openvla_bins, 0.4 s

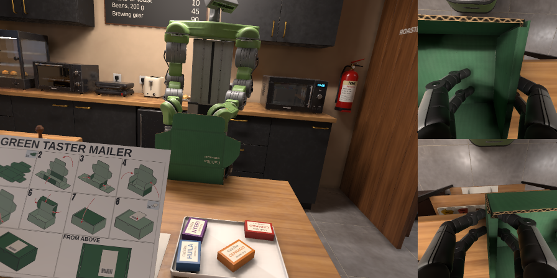R -164 117 1131, -1 98 17, 100 2 -7, 6, tips 18 -9 143, 18 13 143, -18 14 144, -18 -7 145. L 40 147 1089, -1 96 27, 100 3 -7, 55, tips 19 33 147, 18 -38 147, -18 -32 147, -18 33 146. Base. Camera 1243, 8 -96 -28

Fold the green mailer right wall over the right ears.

128 134 130 128 128 128 0 128 128 129 128 128 128 128 128 128 128 128 128 128 133 132 128 128 125 76 128 126 128 128 131 128 128 130 128 128 126 128 128 128 128
